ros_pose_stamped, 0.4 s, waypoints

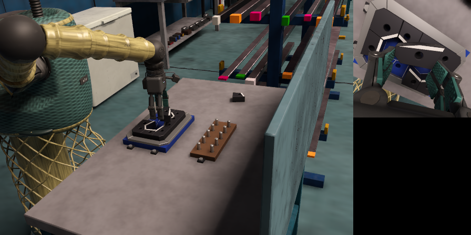R 587 -128 94, 0 -1 -100, 8 -100 1, 70. Base. Camera 1035 -1237 687, -29 84 -47, 95 29 -8
pose: {position: {x: 0.5865, y: -0.1277, z: 0.0935}, orientation: {x: 0.999, y: 0.039, z: 0.002, w: 0.004}}
gripper: {position: 0.0698}
base: {forward: 0.0000, left: 0.0000, turn_left: 0.000}

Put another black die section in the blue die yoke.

pose: {position: {x: 0.5261, y: -0.0511, z: 0.0907}, orientation: {x: 0.995, y: -0.099, z: 0.003, w: -0.002}}
gripper: {position: 0.0592}
base: {forward: -0.0001, left: 0.0000, turn_left: 0.000}
